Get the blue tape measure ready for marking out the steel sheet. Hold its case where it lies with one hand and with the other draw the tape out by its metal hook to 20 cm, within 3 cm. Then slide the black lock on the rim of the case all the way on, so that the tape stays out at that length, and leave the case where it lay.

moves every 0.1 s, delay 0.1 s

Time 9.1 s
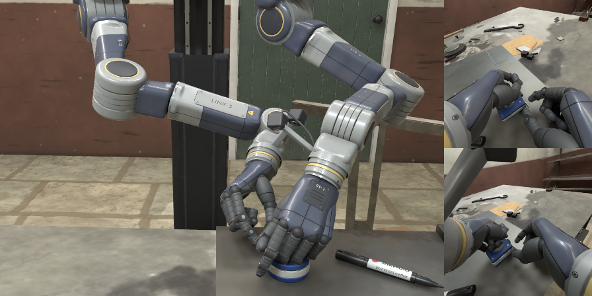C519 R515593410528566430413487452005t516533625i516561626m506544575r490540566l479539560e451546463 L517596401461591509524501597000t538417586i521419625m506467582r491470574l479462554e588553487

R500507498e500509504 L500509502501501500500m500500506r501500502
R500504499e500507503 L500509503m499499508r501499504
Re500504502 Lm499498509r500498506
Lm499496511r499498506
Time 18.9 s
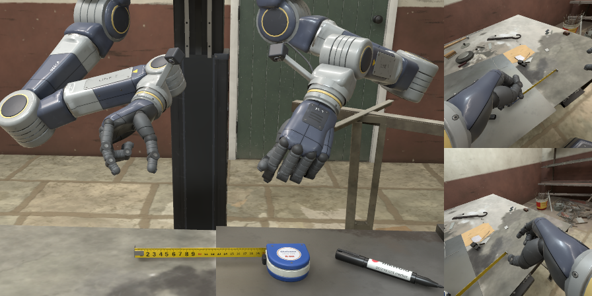C519 R463569426528566430413487452029t515516625i515577625m507543574r490540566l478539559e399564478 L519572418461591510525500597000t538420590i521454618m506467585r491469576l479462554e598543495

L499500501
hold
hold
hold
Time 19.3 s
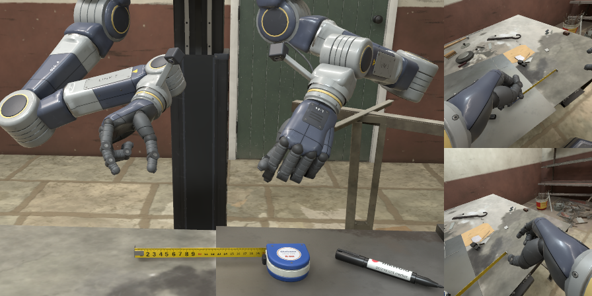C519 R463569426528566430413487452029t515516625i515577625m507543574r490540566l478539559e399564478 L519572418461591510525500597000t538420590i521454618m506467585r491469576l479462554e598543495

hold
hold
hold
hold
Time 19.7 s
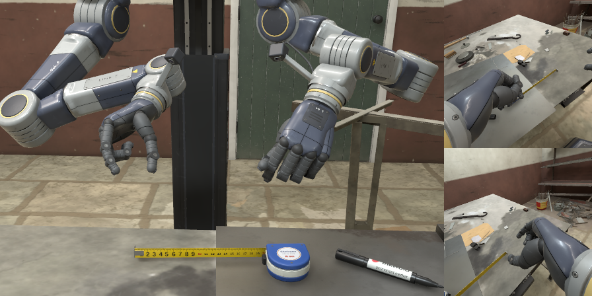C519 R463569426528566430413487452029t515516625i515577625m507543574r490540566l478539559e399564478 L519572418461591510525500597000t538420589i521454618m506467585r491469576l479462554e598543495

done
